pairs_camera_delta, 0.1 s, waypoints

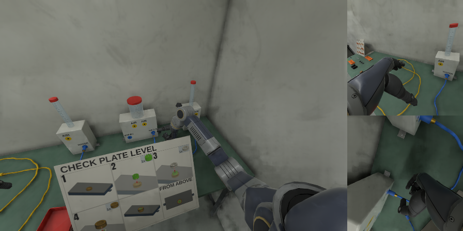R -80 114 722, -89 33 31, 45 60 66, 17, tips 17 25 107, 17 70 108, 6 43 75, -10 40 66, -21 40 59. L -522 173 354, -2 40 92, 90 41 -16, 96, tips 15 12 123, 21 -106 124, 4 -106 125, -13 -107 122, -28 -104 102. Base. Camera 595, 0 -80 -61

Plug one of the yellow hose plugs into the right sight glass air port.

R: position x=+10 y=-2 z=-10 rotation rx=+1.3 ry=-2.9 rz=-4.5 grip=+1 thumb thumb_x=+0 thumb_y=+0 thumb_z=+0 index index_x=+0 index_y=+0 index_z=+0 middle middle_x=+0 middle_y=+0 middle_z=-1 ring ring_x=+0 ring_y=+0 ring_z=+0 little little_x=+0 little_y=-1 little_z=+0 | L: position x=-1 y=+0 z=+1 rotation rx=+0.1 ry=-0.3 rz=+0.5 thumb thumb_x=+0 thumb_y=+0 thumb_z=+0 index index_x=+0 index_y=+0 index_z=+0 middle middle_x=+0 middle_y=+0 middle_z=+0 | base forward=+0 left=+0 turn_left=+0.0
